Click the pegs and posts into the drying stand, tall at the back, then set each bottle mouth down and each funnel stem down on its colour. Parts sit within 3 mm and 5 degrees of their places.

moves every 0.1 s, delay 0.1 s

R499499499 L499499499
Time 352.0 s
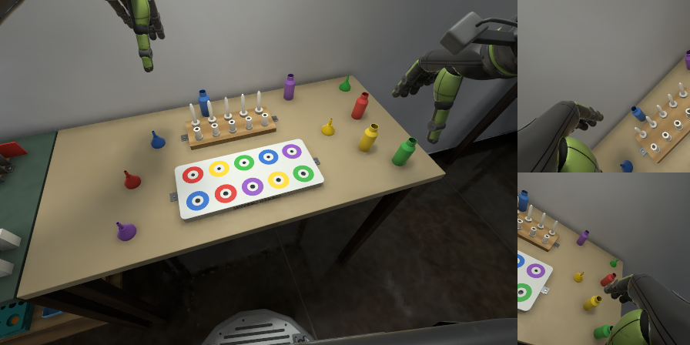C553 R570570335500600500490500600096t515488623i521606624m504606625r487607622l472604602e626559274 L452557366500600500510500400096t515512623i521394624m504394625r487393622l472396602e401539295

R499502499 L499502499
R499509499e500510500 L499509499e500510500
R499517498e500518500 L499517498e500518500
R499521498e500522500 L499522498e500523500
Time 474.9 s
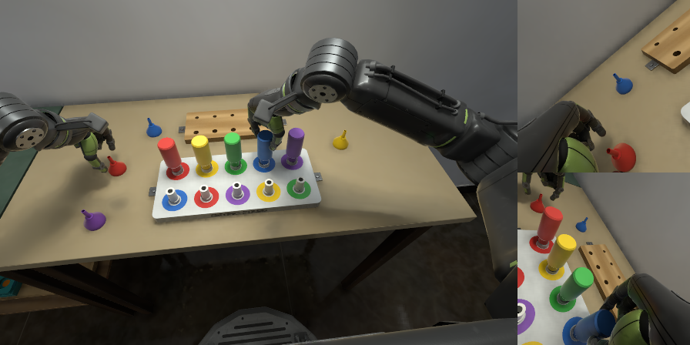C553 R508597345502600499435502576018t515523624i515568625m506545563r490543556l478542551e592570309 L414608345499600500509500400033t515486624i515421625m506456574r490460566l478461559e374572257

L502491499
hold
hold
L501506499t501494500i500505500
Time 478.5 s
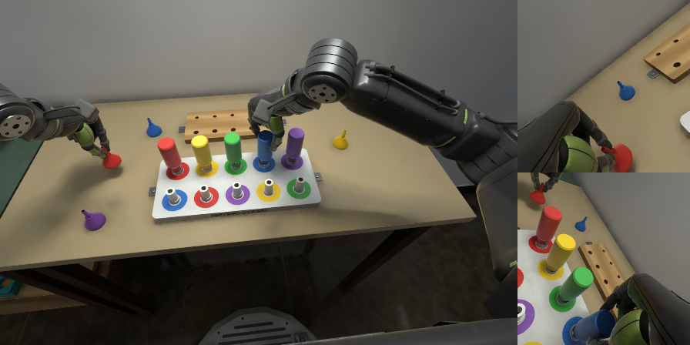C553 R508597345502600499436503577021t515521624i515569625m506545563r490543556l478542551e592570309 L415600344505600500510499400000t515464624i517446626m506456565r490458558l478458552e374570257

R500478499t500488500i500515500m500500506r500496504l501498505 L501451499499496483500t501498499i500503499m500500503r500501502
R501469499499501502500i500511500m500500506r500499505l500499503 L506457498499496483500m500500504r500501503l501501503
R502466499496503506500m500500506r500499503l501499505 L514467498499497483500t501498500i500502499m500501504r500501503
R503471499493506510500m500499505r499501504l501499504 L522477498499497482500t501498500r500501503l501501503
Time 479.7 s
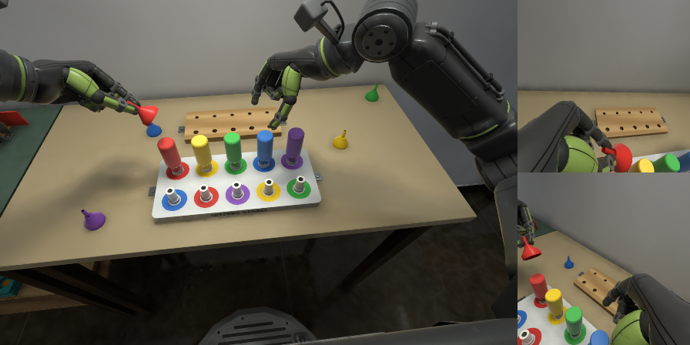C553 R507576344456587478458502591040t515509624i515584625m506543574r490541565l478539560e598571305 L446570342575566502519482404000t515465624i516446626m506456570r490460562l479460557e375570261

R502493498491507515500r500500501 L534493496499496482500
R502494498490507515500 L534493496499496483500
R502493498490508514500 L534492496499497483500t501496499
R502493497491508514500 L534493496500497482500
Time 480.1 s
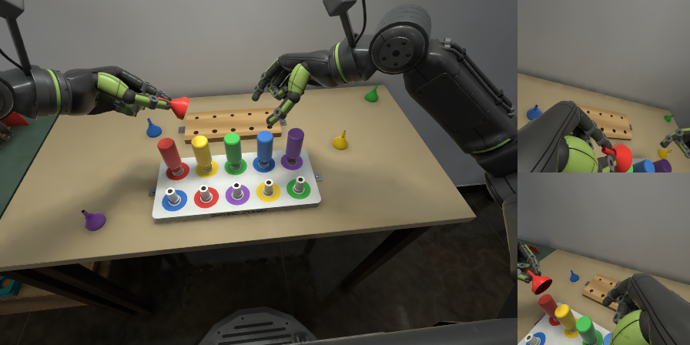C553 R507573343436572473468507594040t515509624i515584625m506543574r490540566l479539560e602575301 L461567341590544506519475405000t515465624i516446626m506456570r490460562l479460557e378575263

R502493497491508514500 L534493496500496482500
R501493497491508515500 L535493495499496482500
R501494497491508515500 L535494496499496483500
R501494497491507514500 L531494496499497485500
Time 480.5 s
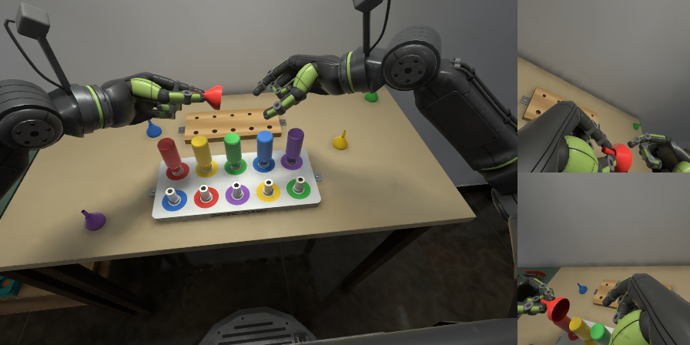C553 R506570342419552474478514597040t515509624i515584625m506543574r490540566l479539560e605580295 L477564340598518511516469406000t515465624i516446626m506456570r490460562l479460557e383584266

R501494497491507514500 L525494496499498487500
R501494497490508514500 L516496498500498491500
R500494496491508514500 L506498498
R500493496491508514500 L501499498500500499500
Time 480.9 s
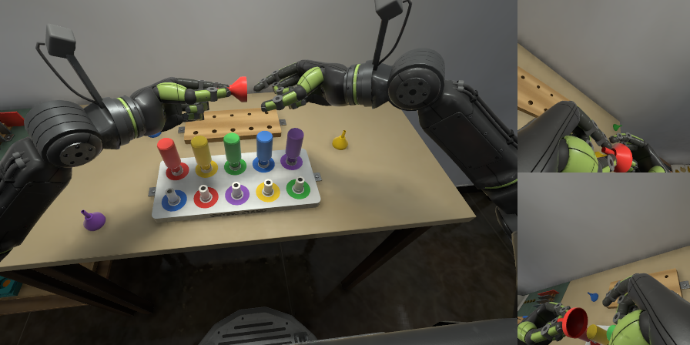C553 R506567341407530479486523596040t515509624i515584625m506543574r490540566l479539560e608585290 L486561339599502514514466407000t515465624i516446626m506456570r490460562l479460557e392594270

R500493496491508515500
R499495496492507513500 Lt500497499
R499496496493505511500e501508493
R500496497495503507500
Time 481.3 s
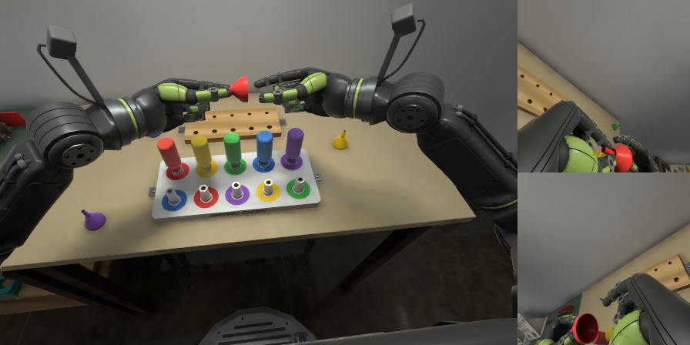C553 R505564340401508488492533594040t515509624i515584625m506543574r490540566l479539560e608590285 L486561339599502514514466407000t515465624i516446626m506456570r490460562l479460557e392594270

R500497498498502503500 Lt501496499
R500498499 Lt501495499i501505499m500500499r500499499l500500499
Lt501494499m500500498r500499498
Lt501495499l500500498
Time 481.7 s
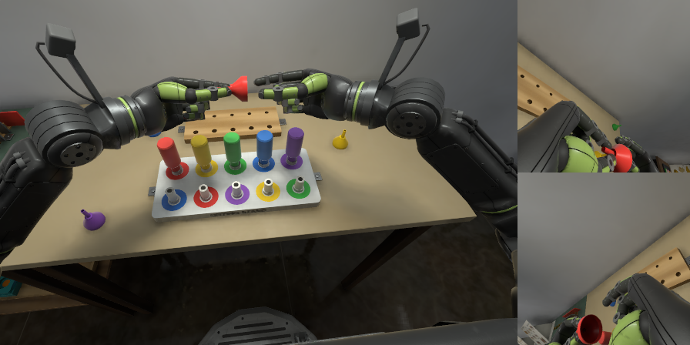C553 R505563340400503491493535593040t515509624i515584625m506543574r490540566l479539560e609591284 L486561339599502514514466407000t515464624i516446626m506456570r490459562l478460556e392594270

L500499499t501497499i500504498
Li500503499l501500500
R499500499 L499500499t501498499m500500501r500500501l501500501
Lt501498500m500500502r500500502l501500502
